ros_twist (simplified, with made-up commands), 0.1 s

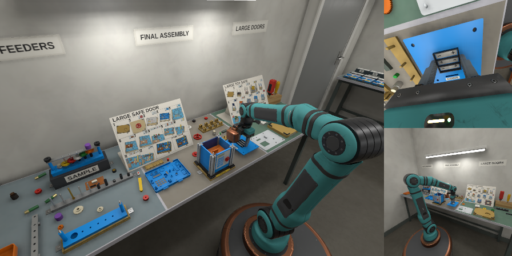R 409 -224 39, 0 0 -100, -97 23 0, 55. Base. Camera 13 672 771, 56 -61 -56, -73 -68 1

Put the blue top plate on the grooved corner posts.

twist: {linear: {x: -0.002, y: 0.024, z: 0.217}, angular: {x: 0.01, y: 0.01, z: 0.20}}
gripper: {position: 0.045}
cmd_vel: {linear: {x: 0.000, y: 0.000}, angular: {z: 0.00}}
